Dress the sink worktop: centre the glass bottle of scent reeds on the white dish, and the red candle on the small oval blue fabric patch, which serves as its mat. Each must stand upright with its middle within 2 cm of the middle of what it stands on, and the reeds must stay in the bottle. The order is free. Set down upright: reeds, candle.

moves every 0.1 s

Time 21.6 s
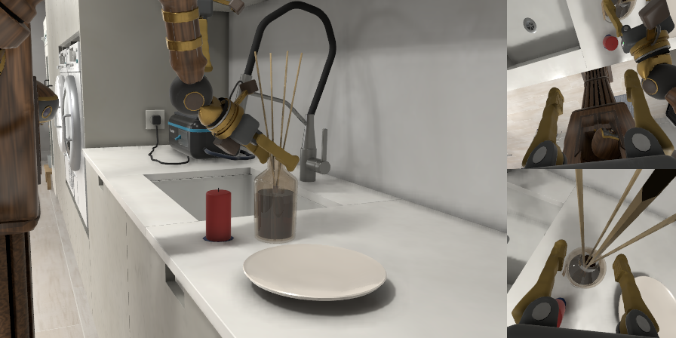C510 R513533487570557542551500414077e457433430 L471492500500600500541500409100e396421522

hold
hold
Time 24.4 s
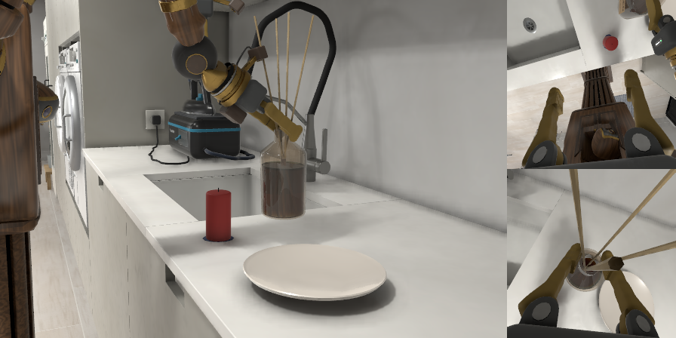C510 R517518474573558536544500410031e447422421 L471492500500600500541500409100e396421522

R515498429499512501500e510506467
R515499427499512501500
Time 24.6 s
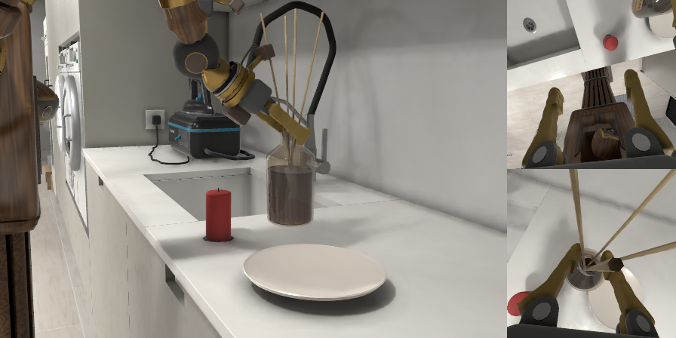C510 R520518463575559531539500408031e447422414 L471492500500600500541500409100e396421522

R514499426499513502500
R514501428499514502500
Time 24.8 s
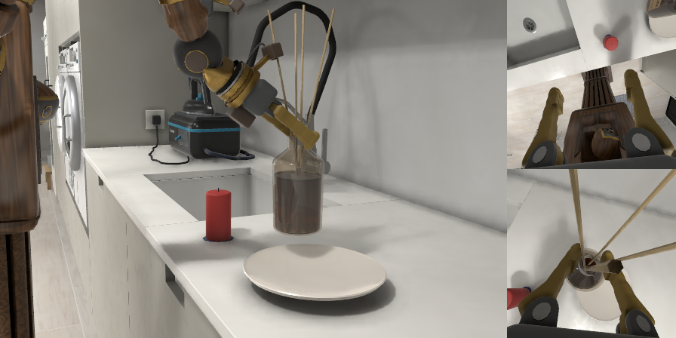C510 R522519451576560526532500405031e447422407 L471492500500600500541500409100e396421522

R513504433499515502500
R511513443499512501500
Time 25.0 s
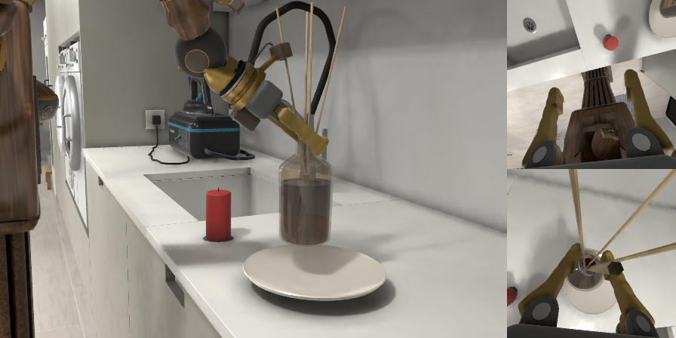C510 R524520441577561520525500403031e446422402 L471492500500600500541500409100e396421522

R509521454
R505527469
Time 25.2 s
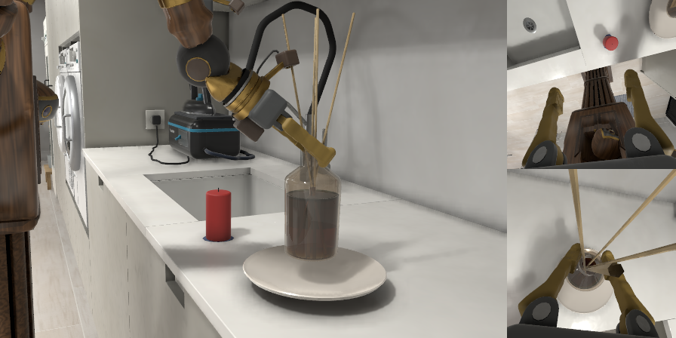C510 R526524434578561516521500402031e448424398 L471492500500600500541500409100e396421522

R502527481
R499523491
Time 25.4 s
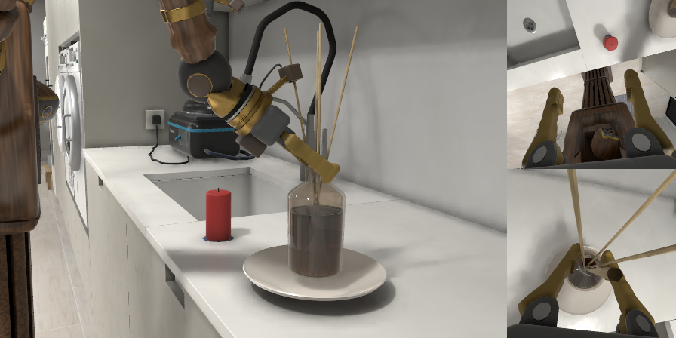C510 R527528431578561516520500402031e451428395 L471492500500600500541500409100e396421522

R498517496
hold
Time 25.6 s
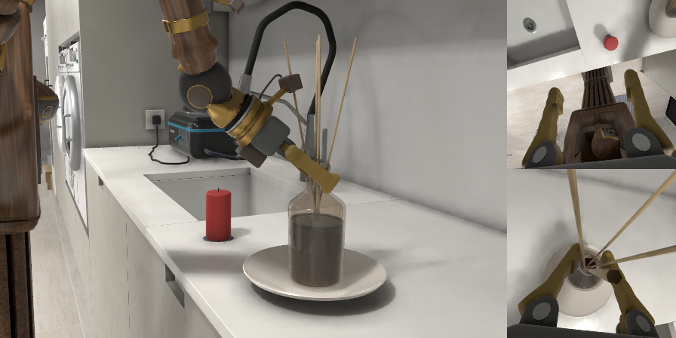C510 R527531431578561516520500402031e453430394 L471492500500600500541500409100e396421522

R497504498
hold
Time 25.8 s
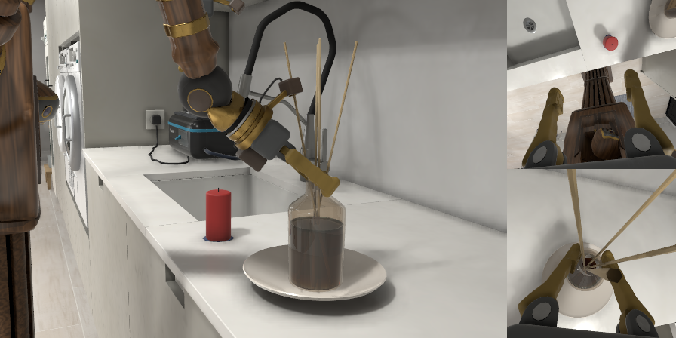C510 R527532431578561516520500402031e454431394 L471492500500600500541500409100e396421522

hold
hold
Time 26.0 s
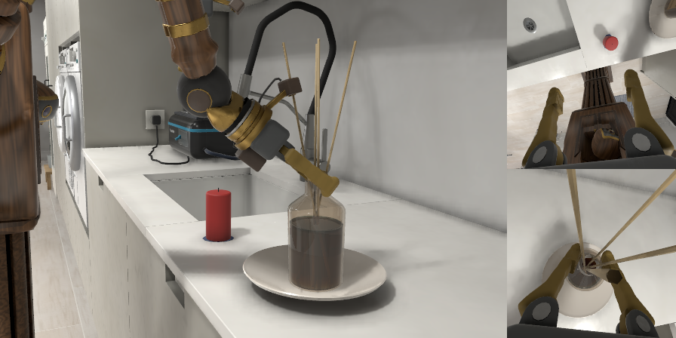C510 R527532431578561516520500402031e454431394 L471492500500600500541500409100e396421522

hold
R498500498500500500540
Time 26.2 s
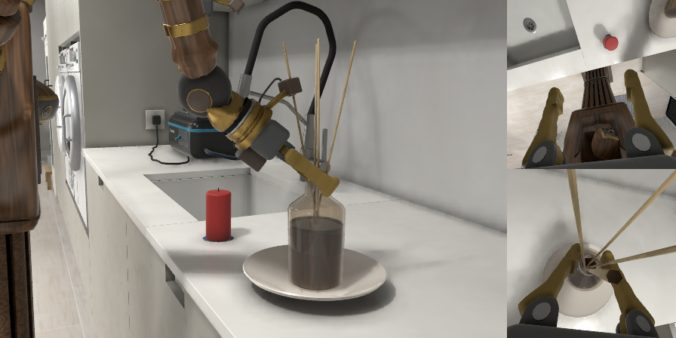C510 R527532431578561516520500402031e454431394 L471492500500600500541500409100e396421522

R498500498500500500540
R498500498500500500540
